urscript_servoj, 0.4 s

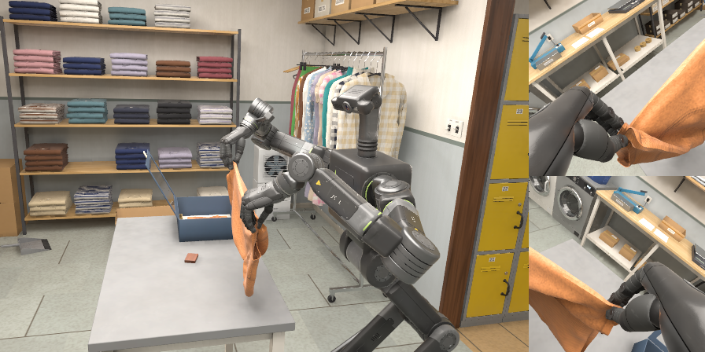R joints 108 49 -67 117 84 -84 59, 439 -125 360, 6 19 -98, 96 24 11, 0, tips 16 41 125, 22 53 127, 8 51 126, -12 47 122, -28 49 109. L joints 77 69 -43 117 89 -77 34, 439 247 295, 2 -27 -96, -95 29 -10, 0, tips 14 -37 124, 22 -51 126, 4 -52 127, -12 -47 122, -27 -49 110. Torso joints 277. Base. Camera 683 1308 713, -23 -94 -26, -97 23 4
servoj([1.8901, 0.8579, -1.1734, 2.0365, 1.4602, -1.4693, 1.0226]) # right
rq_move(255) # right
set_thumb([0.016, 0.041, 0.125]) # right
set_index([0.022, 0.053, 0.127]) # right
set_middle([0.008, 0.051, 0.126]) # right
set_ring([-0.012, 0.047, 0.122]) # right
set_little([-0.028, 0.049, 0.109]) # right
servoj([1.3372, 1.2058, -0.7540, 2.0507, 1.5531, -1.3389, 0.5934]) # left
rq_move(255) # left
set_thumb([0.014, -0.037, 0.124]) # left
set_index([0.022, -0.051, 0.126]) # left
set_middle([0.004, -0.052, 0.127]) # left
set_ring([-0.012, -0.047, 0.122]) # left
set_little([-0.027, -0.049, 0.110]) # left
set_torso([0.277])
set_base([0.000, 0.000, 0.0000])

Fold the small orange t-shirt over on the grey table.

servoj([1.8517, 0.8550, -1.2061, 2.0393, 1.4035, -1.4428, 1.0109]) # right
set_thumb([0.022, 0.086, 0.096]) # right
set_index([0.018, 0.024, 0.111]) # right
set_middle([0.005, 0.038, 0.118]) # right
servoj([1.3038, 1.2017, -0.7798, 2.0651, 1.4863, -1.3141, 0.5819]) # left
set_thumb([0.021, -0.081, 0.098]) # left
set_index([0.018, -0.025, 0.112]) # left
set_middle([0.005, -0.035, 0.117]) # left
set_ring([-0.012, -0.048, 0.122]) # left
set_base([0.000, 0.000, 0.0003])
